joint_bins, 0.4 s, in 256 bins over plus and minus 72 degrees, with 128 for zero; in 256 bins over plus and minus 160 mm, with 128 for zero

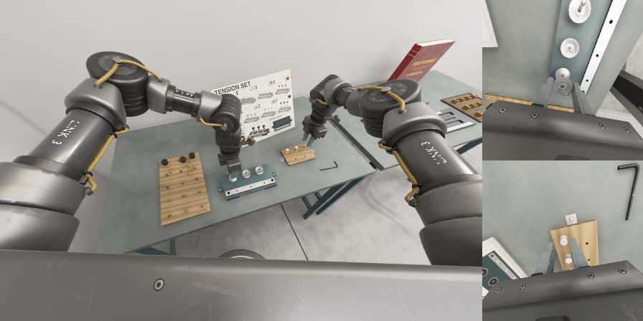R joints 88 14 -128 40 -62 27 14, 677 -308 57, 0 0 -100, -94 -33 0, 29. L joints 94 5 -112 99 -68 1 112, 473 49 87, 0 0 -100, -94 -33 0, 36. Torso joints 810. Base. Camera 123 2 646, 59 2 -81, 3 -100 0

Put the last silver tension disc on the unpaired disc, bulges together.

128 128 128 128 128 128 128 67 127 127 127 127 129 127 128 60 128 128 128 128
